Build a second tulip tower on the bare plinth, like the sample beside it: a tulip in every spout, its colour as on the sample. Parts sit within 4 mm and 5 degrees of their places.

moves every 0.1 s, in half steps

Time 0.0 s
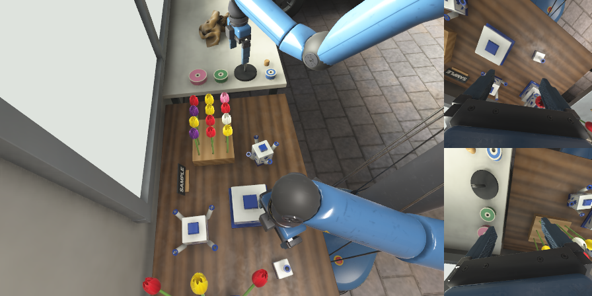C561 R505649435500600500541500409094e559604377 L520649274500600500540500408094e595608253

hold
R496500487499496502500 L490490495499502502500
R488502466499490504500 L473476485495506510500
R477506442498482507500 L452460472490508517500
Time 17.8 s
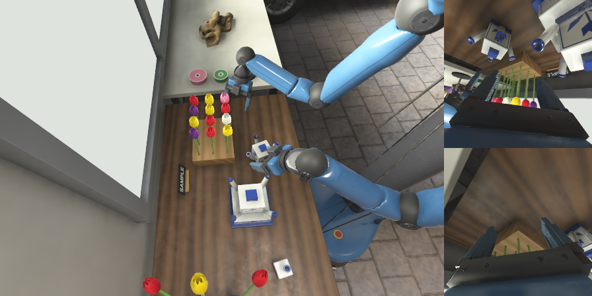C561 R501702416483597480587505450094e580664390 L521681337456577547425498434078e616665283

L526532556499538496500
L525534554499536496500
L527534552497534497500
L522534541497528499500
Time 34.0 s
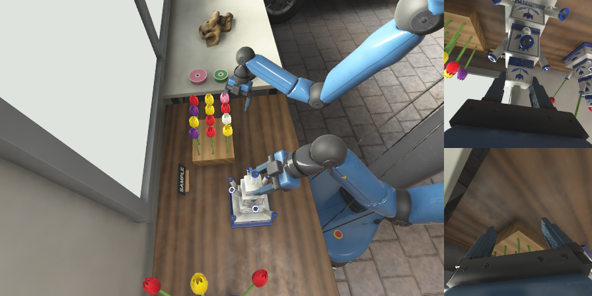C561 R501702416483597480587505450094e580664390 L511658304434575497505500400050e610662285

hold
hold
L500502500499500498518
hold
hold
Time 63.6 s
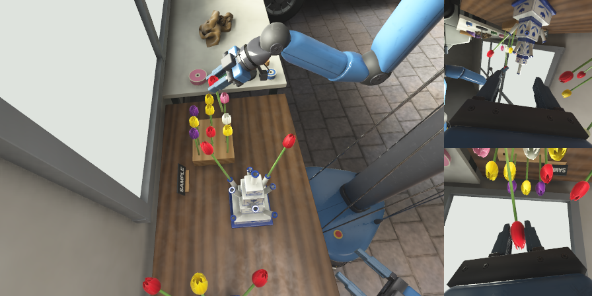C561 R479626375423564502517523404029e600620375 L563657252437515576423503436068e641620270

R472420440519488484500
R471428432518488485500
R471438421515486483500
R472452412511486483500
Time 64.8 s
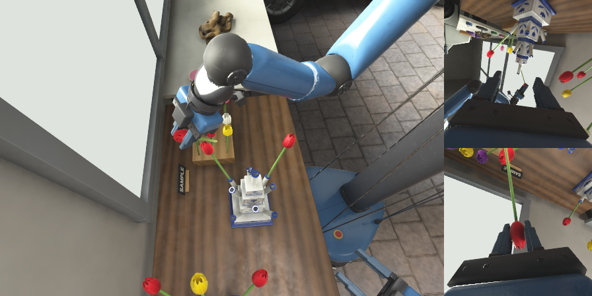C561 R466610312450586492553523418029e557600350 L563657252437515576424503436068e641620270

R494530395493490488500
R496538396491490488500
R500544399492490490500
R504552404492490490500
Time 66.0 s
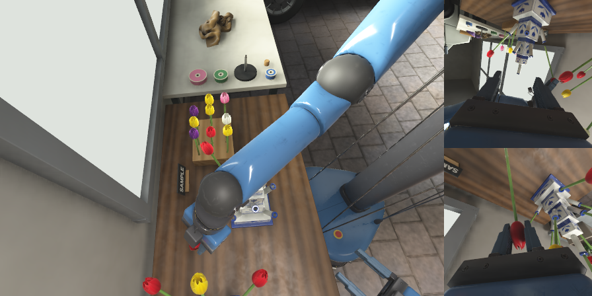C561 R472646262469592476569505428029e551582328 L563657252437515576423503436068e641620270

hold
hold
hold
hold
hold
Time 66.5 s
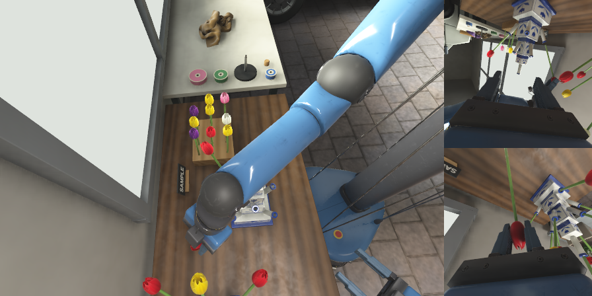C561 R472646262469592476569505428029e551582328 L563657252437515576423503436068e641620270

R501508504
R502516506502500499500
R505520509
R508518510
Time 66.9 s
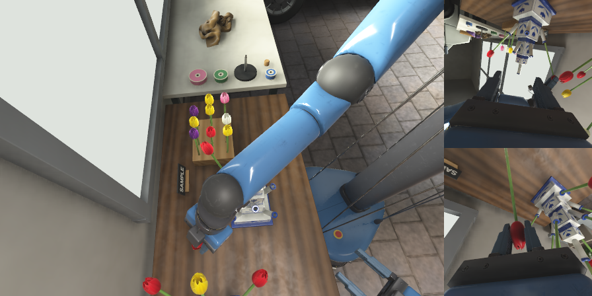C561 R473649263469592477570505428029e551583328 L563657252437515576423503436068e641620270

R511526513
R514530514
R518538519502500499500
R516538519
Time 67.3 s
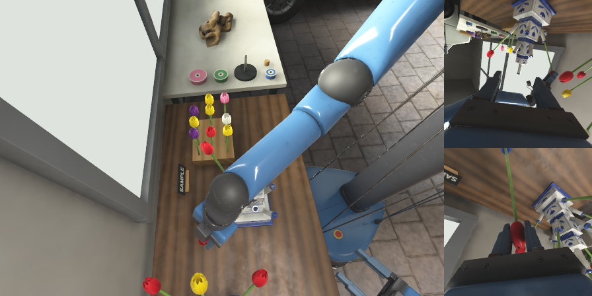C561 R476656266469592477570505428029e554588330 L563657252437515576423503436068e641620270

R513538516501500497500
R511532511503500497500
R507518506
R503506501
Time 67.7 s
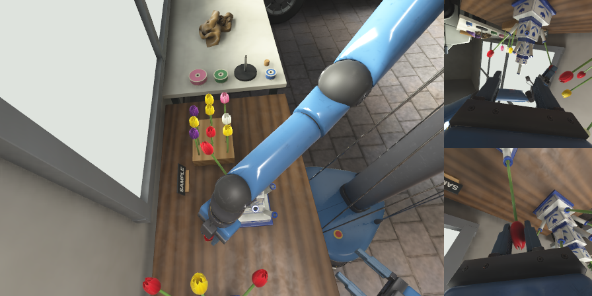C561 R478663269470593478570506428029e555589331 L563657252437515576423503436068e641620270

hold
hold
R501500502500500500526
hold
hold
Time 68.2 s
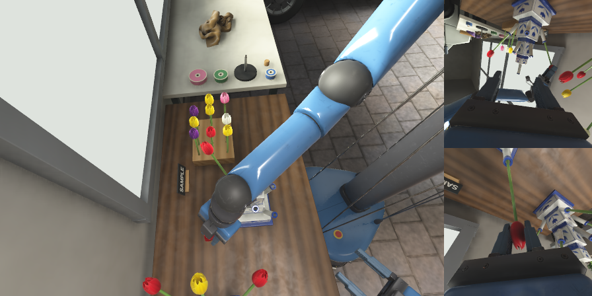C561 R478663269470593478570506428030e555589331 L563657252437515576423503436068e641620270

hold
hold
hold
R499496496
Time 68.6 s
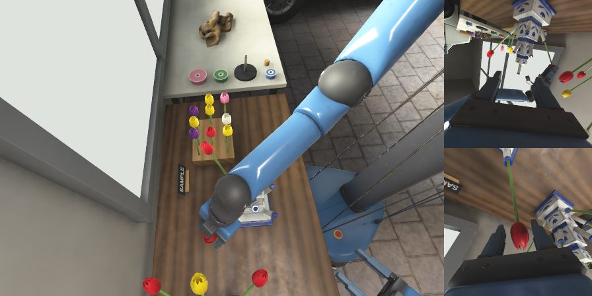C561 R478663269470593479570506428055e555589331 L563657252437515576423503436068e641620270

R491478488
R482456481
R472432477500498500500
R466418479500496500500
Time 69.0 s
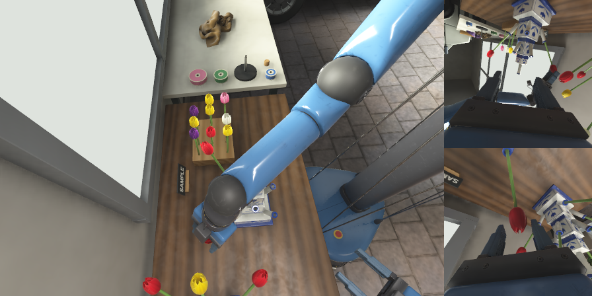C561 R474654265470593478570506429055e552584328 L563657252437515576423503436068e641620270

R467420498498494501500
R475432523496490501500
R484450553496484501500
R494464578496482501500
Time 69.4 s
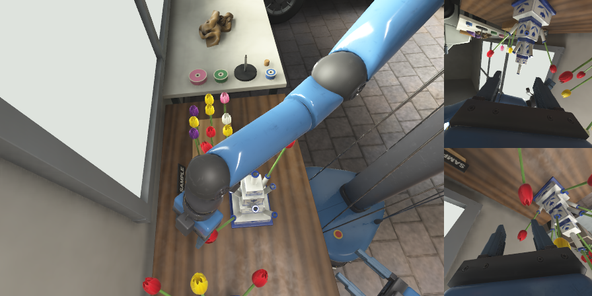C561 R468639269471592474575505435055e549585332 L563657252437515576423503436068e641620270

R503484595496480500500
R508496602494478500497
R513506604494480502500
R515512606496480501500
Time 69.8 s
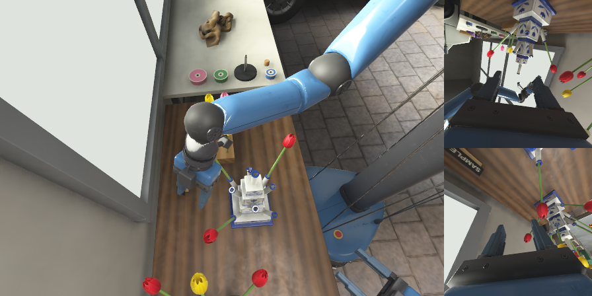C561 R469637291475591466585503447055e554597347 L563657252437515576423503436068e641620270

R517516605496480501500
R516516603496480501497
R514518602497480499500
R511522599497480499497
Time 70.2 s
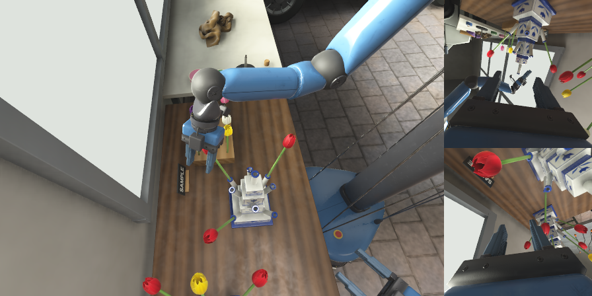C561 R472640314480590460592503460048e559605360 L563657252437515576423503436068e641620270

R508532598497482499500
R506538598497482499500
R506542598497480499500
R505542597498480501500
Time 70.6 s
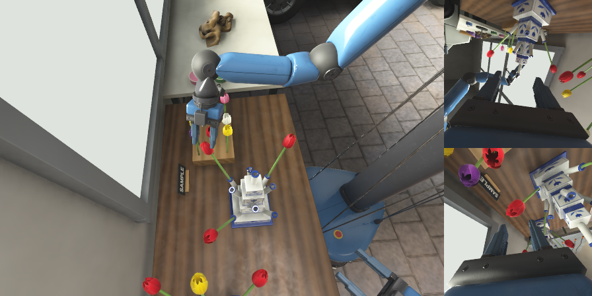C561 R474648336487589455597501474045e560607370 L563657252437515576423503436068e641620270

R505542595498482501500
R506542588498484501500
R505538567500488500500
R502532544500492500500
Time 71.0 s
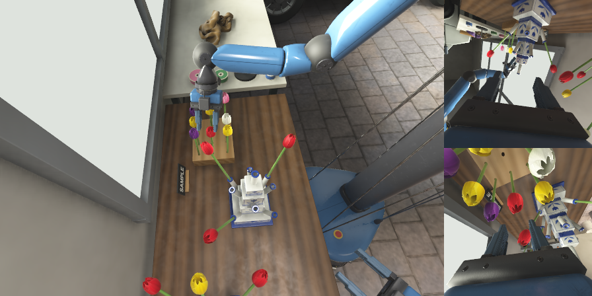C561 R475658354492588453599501486045e559606378 L563657252437515576423503436068e641620270

R502518521
hold
hold
hold
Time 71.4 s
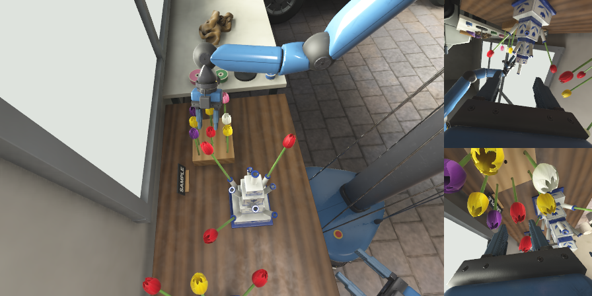C561 R475660357493588452599502488045e559606379 L563657252437515576423503436068e641620270

R503520501501500502500
R505542502501500504497
R505550502501500504500
R503546501
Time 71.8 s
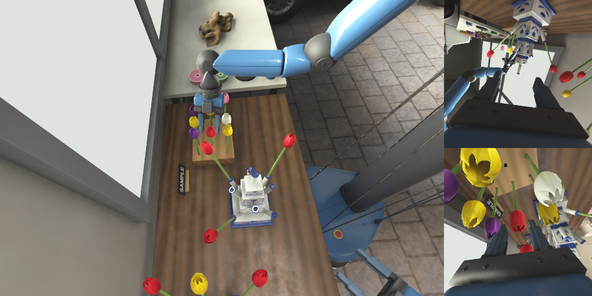C561 R476667357491588453599504488045e560607379 L563657252437515576423503436068e641620270

R502538499501500502500
R500526500501500502497
R500512500
R500502500500500500497
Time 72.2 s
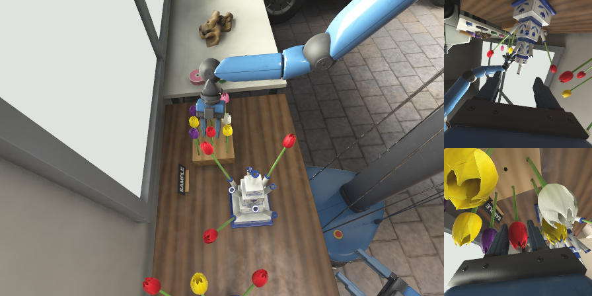C561 R476673357490588453599504488039e560607379 L563657252437515576423503436068e641620270

hold
R500500500500500500497
hold
hold
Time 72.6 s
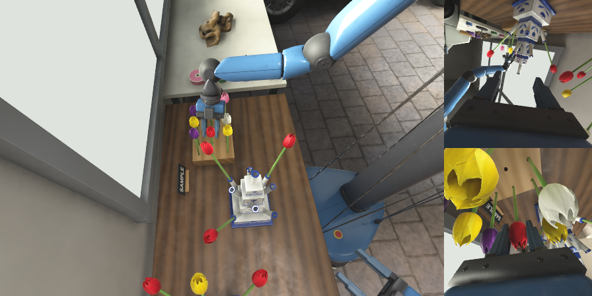C561 R476673357490588453599504488034e559606379 L563657252437515576423503436068e641620270

R500500500500500500497
hold
hold
hold
R500500500500500500497
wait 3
R502496499
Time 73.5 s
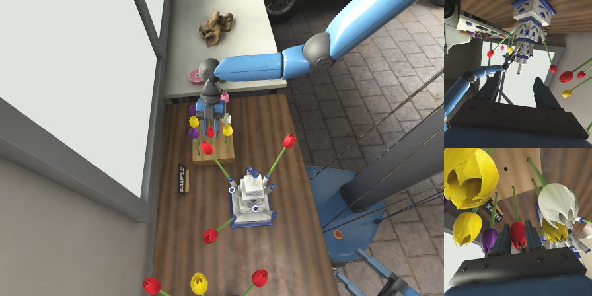C561 R476673357490588453599504488031e559606379 L563657252437515576423503436068e641620270

R502480499500500500497
R500458500
R500444500
R504438499
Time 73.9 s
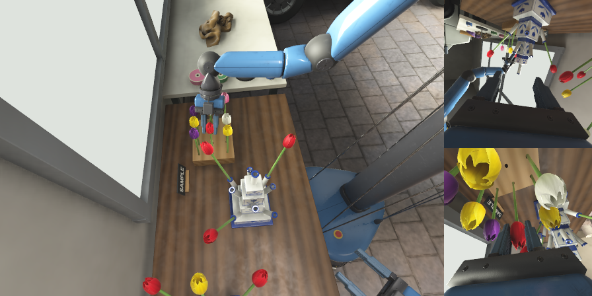C561 R476666357490588453599505488030e561607379 L563657252437515576423503436068e641620270

R512448491501498502500
R520460479
R534460461504496505500
R550454446505494509500
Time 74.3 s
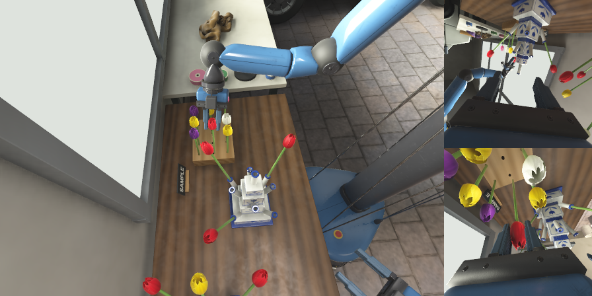C561 R480655353489588455599507490030e566610377 L563657252437515576423503436068e641620270

R562450437504492509500
R566450433504492509500
R572454436503492507500
R575456439503490507500
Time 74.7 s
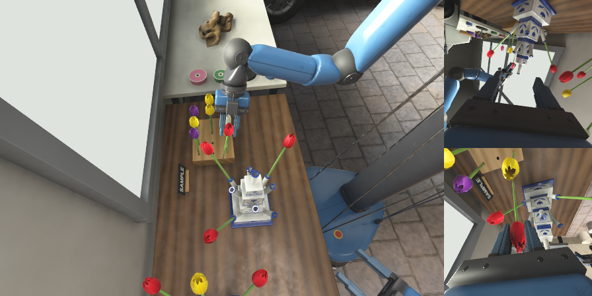C561 R495644339485589457599515496030e579616372 L563657252437515576423503436068e641620270

R579458444502490506500
R584460450501490504500
R590464454501490504500
R595470457503490503500
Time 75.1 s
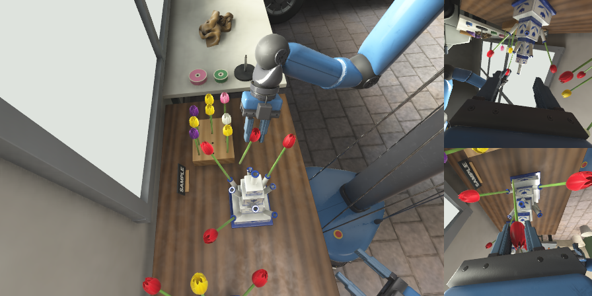C561 R513636328484589458598519503030e592619371 L563657252437515576423503436068e641620270

R596478454504488500500
R592486449506488500500
R583498438509486501500
R572506427512486504500
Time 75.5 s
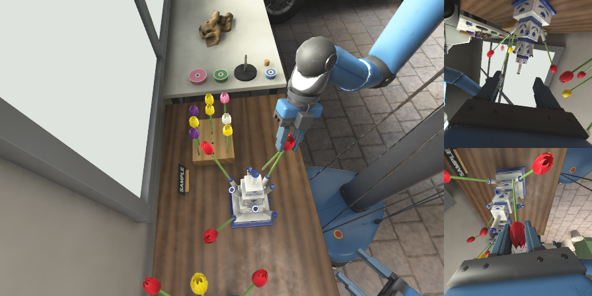C561 R533632317486591462597520513030e602620372 L563657252437515576423503436068e641620270

R558512417517486504500
R546518409519486505500
R538522404519486505500
R531522404520486507500
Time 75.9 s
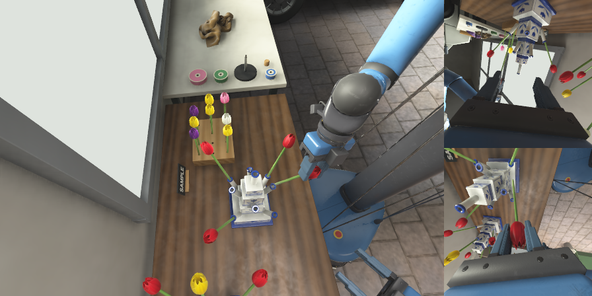C561 R545636297485595473594522525030e599619366 L563657252437515576423503436068e641620270

R525524404518486508500
R521526404518486508500
R516526408519488510500
R512526416518490508500
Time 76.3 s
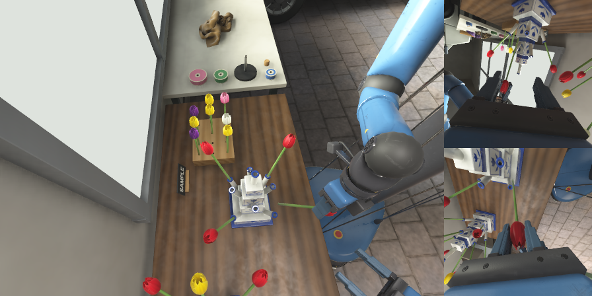C561 R550642277480597486589524538030e595616350 L563657252437515576423503436068e641620270

R506524438515492505500
R500520461508494505500
R498512484
R499502498500498500500
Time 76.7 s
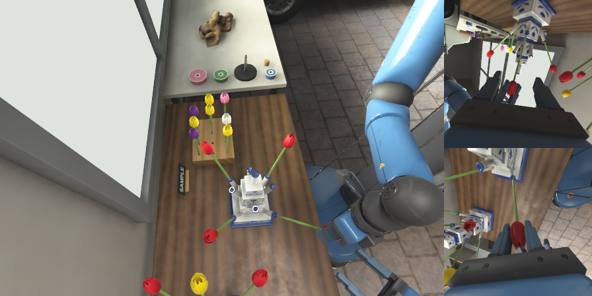C561 R550646267477597493587524544030e593613341 L563657252437515576423503436068e641620270

R501498502
hold
R500500500
R497508503
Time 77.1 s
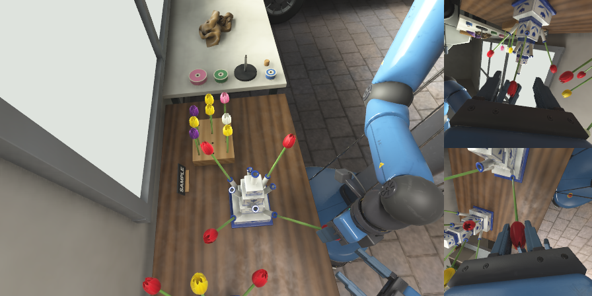C561 R550646267477597493587523544030e593613341 L563657252437515576423503436068e641620270

R492514507
R489518511
R489520511
R487526511
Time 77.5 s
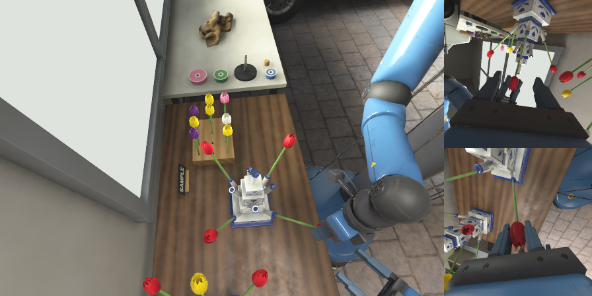C561 R548650269477597493587523544030e593613343 L563657252437515576423503436068e641620270

R484532515
R482536515
R483540517501502502500
R486536514
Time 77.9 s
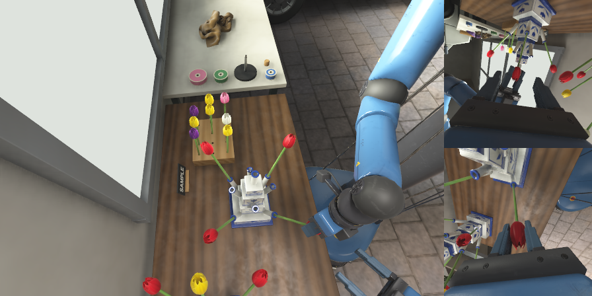C561 R545658272477597493587523544030e593614346 L563657252437515576423503436068e641620270

R491530510503500503500
R496518506
hold
hold
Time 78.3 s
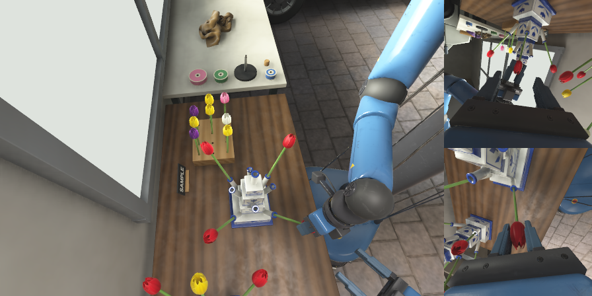C561 R543662273476597495586524544030e593615347 L563657252437515576423503436068e641620270

R498500501500500500524
hold
hold
hold
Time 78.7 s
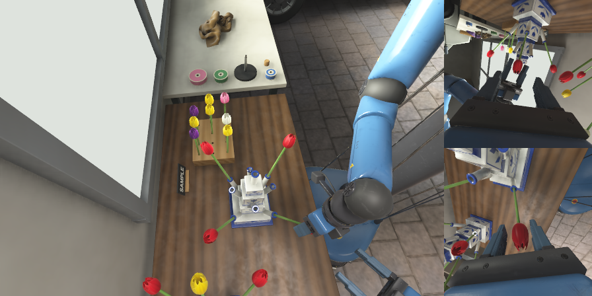C561 R543662273476597495586524544054e593615347 L563657252437515576423503436068e641620270

hold
hold
R505490496
R513476489
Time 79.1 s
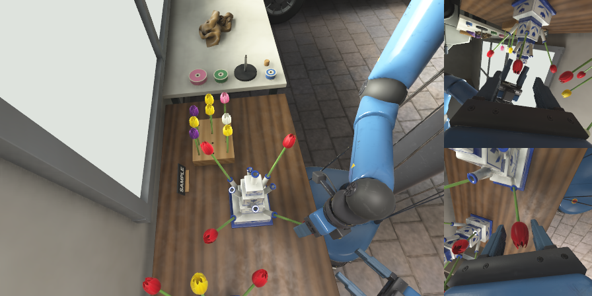C561 R544661273476597495586524544054e593615347 L563657252437515576423503436068e641620270

R512470493
R503474507497502499500
R489480532494506496500
R476484561489510494500
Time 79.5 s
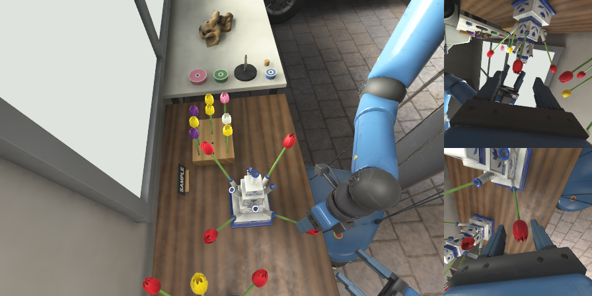C561 R543656276477597492588524541054e594615349 L563657252437515576423503436068e641620270

R467488581488512492500
R460488591486512492500
R456488592486514492500
R458490591486514492500
